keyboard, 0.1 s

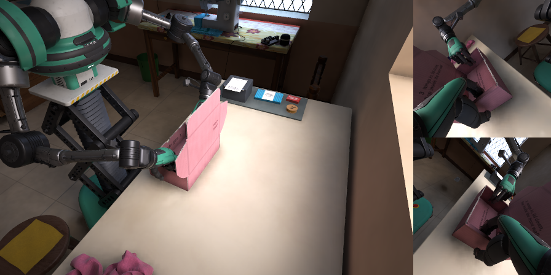R -139 654 561, 9 100 2, 51 -6 86, 26, tips 15 26 125, 24 67 126, 6 67 125, -10 40 65, -22 40 60. L -30 655 761, 6 99 -10, 44 7 89, 26, tips 15 -26 125, 23 -67 125, 6 -67 125, -10 -38 64, -21 -39 59. Base. Camera 697, 0 66 75, 100 0 0

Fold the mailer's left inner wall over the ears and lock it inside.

R> r2 index 0 1 0 middle 0 1 0 L> r2 index 0 -1 0 middle 0 -1 0
